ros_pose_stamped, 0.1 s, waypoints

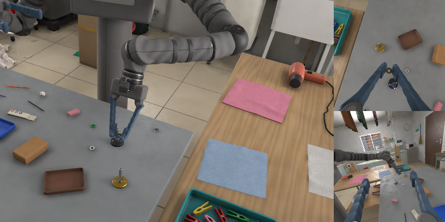R 342 -238 1086, 42 91 -7, 91 -42 -3, 124. L 596 123 879, 41 -12 -90, -28 -96 0, 17. Camera 1353 231 1539, -81 3 -59, -6 99 12
right_pose: {position: {x: 0.3424, y: -0.2383, z: 1.0863}, orientation: {x: -0.622, y: -0.384, z: -0.569, w: 0.376}}
right_gripper: {position: 0.1240}
left_pose: {position: {x: 0.5961, y: 0.1233, z: 0.8790}, orientation: {x: 0.965, y: -0.138, z: 0.219, w: 0.032}}
left_gripper: {position: 0.0169}

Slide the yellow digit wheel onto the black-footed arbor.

right_pose: {position: {x: 0.3425, y: -0.2382, z: 1.0863}, orientation: {x: -0.622, y: -0.384, z: -0.569, w: 0.376}}
left_pose: {position: {x: 0.5393, y: 0.1104, z: 0.8704}, orientation: {x: 0.965, y: -0.138, z: 0.218, w: 0.032}}
left_gripper: {position: 0.0001}
